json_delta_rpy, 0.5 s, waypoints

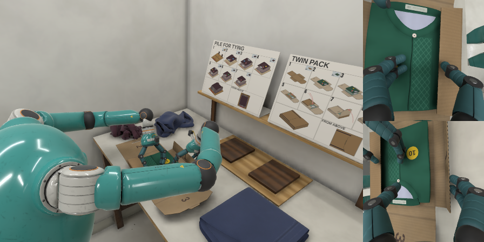R 573 -92 75, -13 50 -86, 94 -22 -27, 99, tips 0 -56 146, 12 59 147, -12 60 146. L 477 21 48, -22 -44 -87, -96 24 13, 70, tips 0 44 144, 12 -43 146, -12 -42 145. Base. Camera -79 -715 757, 63 62 -47, 70 -72 -1

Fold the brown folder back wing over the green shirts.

{"right": {"position": {"x": -28.8, "y": 7.1, "z": 9.5}, "rotation": {"roll": 0.6, "pitch": 1.1, "yaw": 0.1}, "thumb": {"thumb_x": 0.0, "thumb_y": -6.7, "thumb_z": 0.0}, "index": {"index_x": 0.0, "index_y": 3.0, "index_z": 0.1}, "middle": {"middle_x": 0.0, "middle_y": 2.4, "middle_z": 1.4}}, "left": {"position": {"x": -1.1, "y": 0.6, "z": -6.0}, "rotation": {"roll": 0.3, "pitch": 0.7, "yaw": 0.0}, "grip": 0.54, "thumb": {"thumb_x": 0.0, "thumb_y": -3.2, "thumb_z": 0.0}, "index": {"index_x": 0.0, "index_y": 0.1, "index_z": 0.1}, "middle": {"middle_x": 0.0, "middle_y": -4.3, "middle_z": 1.8}}}
